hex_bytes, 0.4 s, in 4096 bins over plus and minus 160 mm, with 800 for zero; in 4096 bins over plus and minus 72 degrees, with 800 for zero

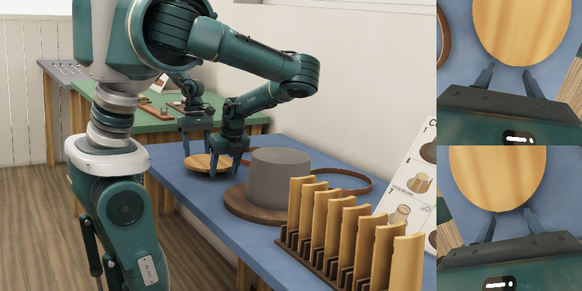R 37 496 1454, -13 96 23, 90 2 44, 61. L -46 495 1624, 11 97 -21, -90 1 -44, 61. Base. Camera 1330, 1 28 96, 100 -4 0

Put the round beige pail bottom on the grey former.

8C87FF83B8008008007338D47FC82B800800800732800800800
